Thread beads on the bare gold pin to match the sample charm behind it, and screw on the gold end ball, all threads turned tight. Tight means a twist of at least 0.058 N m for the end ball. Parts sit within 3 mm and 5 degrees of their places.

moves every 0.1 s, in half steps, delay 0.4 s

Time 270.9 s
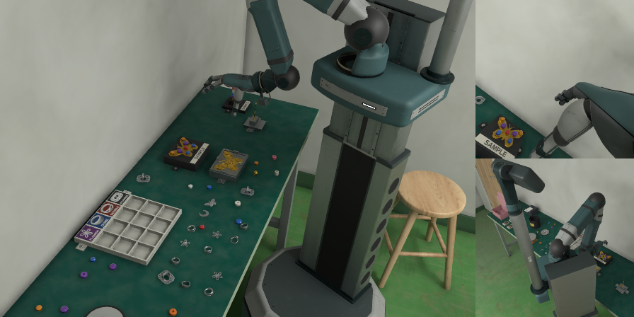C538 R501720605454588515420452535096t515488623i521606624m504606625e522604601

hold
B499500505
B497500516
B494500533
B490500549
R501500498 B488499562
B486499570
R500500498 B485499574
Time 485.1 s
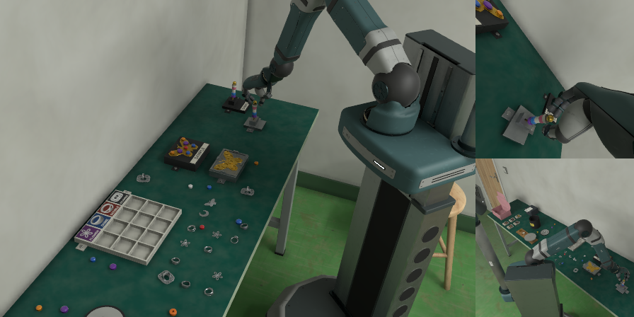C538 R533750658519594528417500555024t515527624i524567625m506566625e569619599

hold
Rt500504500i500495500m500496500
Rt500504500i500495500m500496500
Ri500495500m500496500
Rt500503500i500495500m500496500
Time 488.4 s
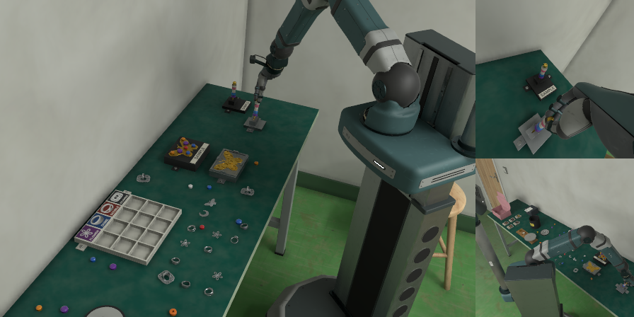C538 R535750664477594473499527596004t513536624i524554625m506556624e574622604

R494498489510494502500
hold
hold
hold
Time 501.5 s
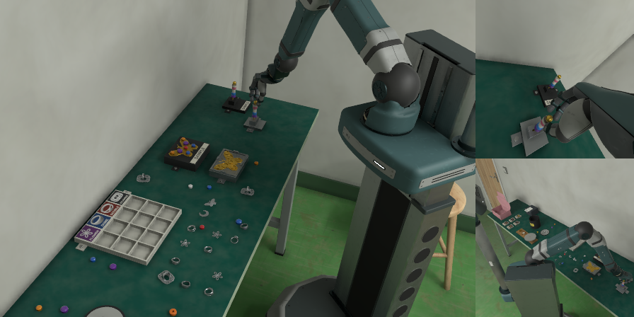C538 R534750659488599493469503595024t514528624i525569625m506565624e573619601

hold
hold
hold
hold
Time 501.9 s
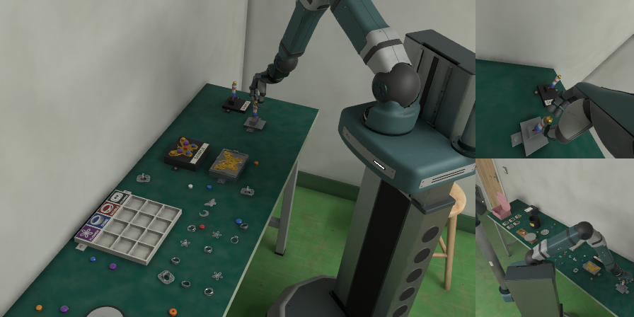C538 R534750659488599493469503595026t515526624i524568625m507568625e573619601

R499498496506490495500t500502500m500498500
R497498493511476488500t501507499i500497500m499496499
R494500492517458476500t500502500i500499500m500498500
R492500496522442467500t500499500m500501500
R492500496528436462500
R495500494531438465500m500501500
R497500493527450473500
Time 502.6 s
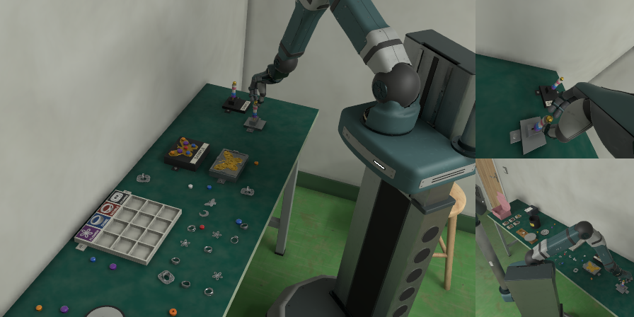C538 R534750658497600498454500589020t516531624i524566625m506565625e572619600

R496500495521464481500
R497502497512482490500
hold
R502500499500500500500
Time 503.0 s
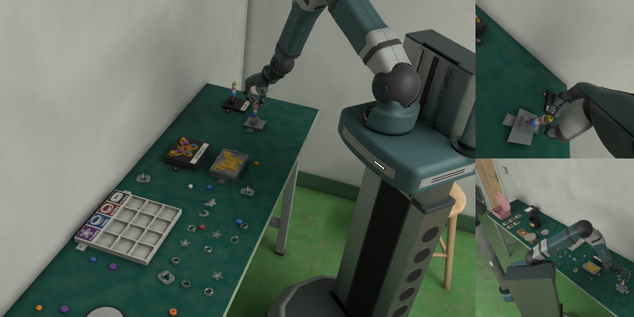C538 R533749658517596521422500562024t515528624i524567625m507567625e570619599

R500498500
hold
Rt500504500i500496500m500495500
hold
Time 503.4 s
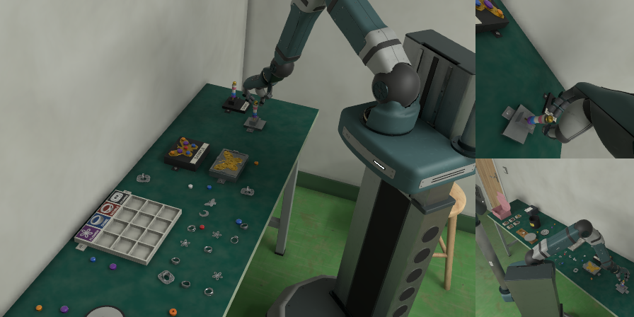C538 R533750658519594528417500555024t515528624i524567625m507567625e569619599

R503500500i500496500m500495500
Rt500503500i500496500m500495500
Rt500503500i500496500m500495500
Ri500496500m500495500
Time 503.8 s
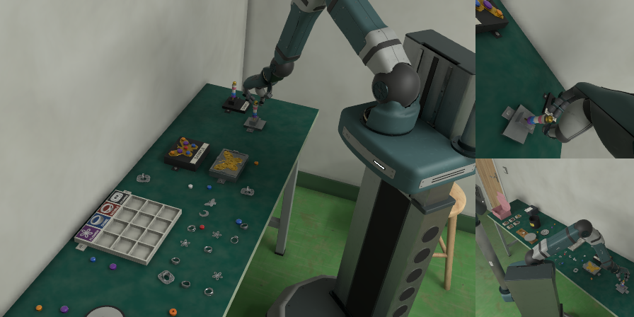C538 R533750658519594528417500556018t515530624i524564625m507563625e569619599

Rt500503500i500495500m500495500
Rt500499500i501500500m500495500
Ri500501500m500494500
Rt500507498i499496499m500497498
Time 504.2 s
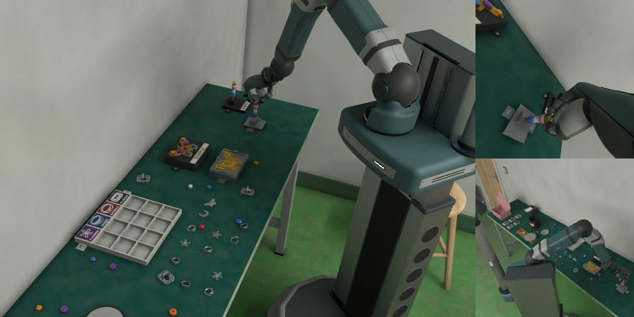C538 R533750658519594528417500556010t515533624i524560625m507557625e569619599

Rt501515496i498492498m499496497
Rt501511497i499495498m499498497
Rt501511497i499495498m499496498
R500500500495506504500t501512496i499493497m500495497
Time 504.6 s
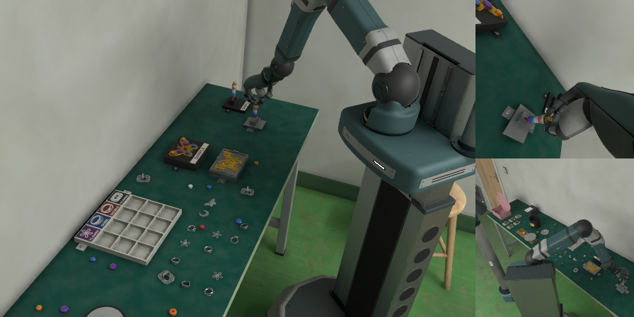C538 R533749658519594528417500556008t515533624i524559625m507553626e569619599

R501500502491514508500t501513496i499492497
R503500503486522511500i498491497m500496498
R501498504483528514500
R501498504483532517500t502512496m500498500
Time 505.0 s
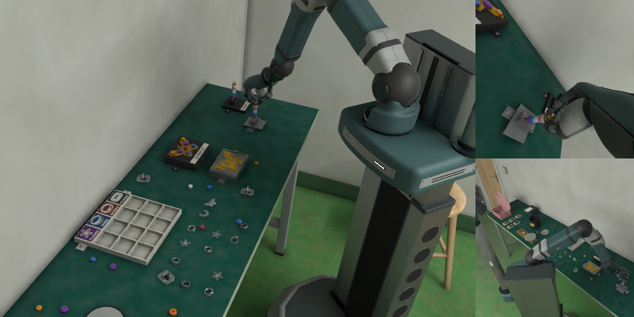C538 R533750658518595527418500557005t515536624i524559625m506553624e569619599

R501500504482534519500
R503500503484534518500
R504500502485534520500t502512496i498489497m500497499
R504498502488534520500
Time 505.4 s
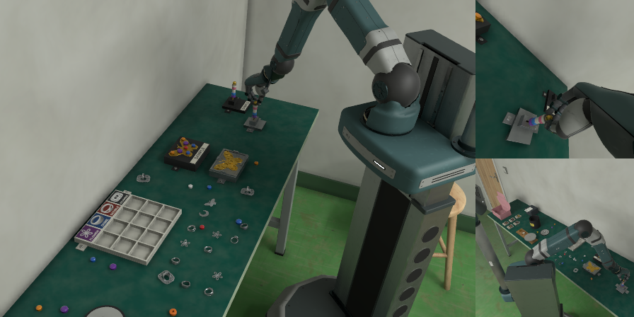C538 R533750658513598513430500571004t515536624i524559625m506552624e570619599

R504500502488534520500
R505500503488530517500
R505500503488526514500t505512496
R504500505492520509500
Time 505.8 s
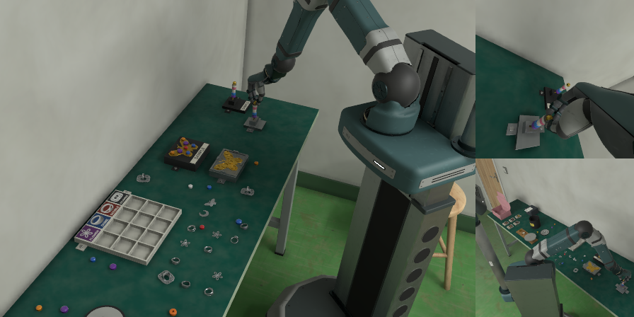C538 R533750658500600500449500586003t513537623i524558626m506552624e571619600

R503500503495512507500
R501500502497506503500
Rt505513496i498490496
Rt506515494i497488495m499496498
